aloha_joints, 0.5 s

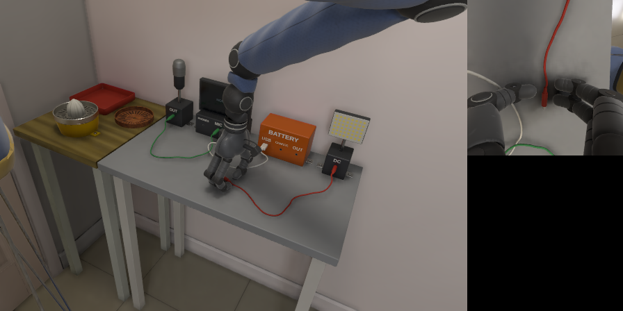R joints 87 28 -122 104 -58 -11 -16, 657 -120 805, -1 0 -100, -100 0 1, 28, tips 0 -26 158, 15 24 160, -15 25 160. Torso joints 842. Base. Camera 79 -598 1415, 64 52 -57, 67 -74 8
[1.510, 0.484, -2.136, 1.818, -1.006, -0.187, -0.279, 0.19, 0.000, -0.026, 0.158, 0.015, 0.024, 0.160, -0.015, 0.025, 0.160, 0.842, 0.000, 0.000, 0.000]

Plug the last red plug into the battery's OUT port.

[1.505, 0.484, -2.136, 1.814, -1.004, -0.190, -0.283, 0.18, 0.000, -0.026, 0.159, 0.015, 0.025, 0.160, -0.015, 0.024, 0.160, 0.842, 0.000, 0.000, 0.000]
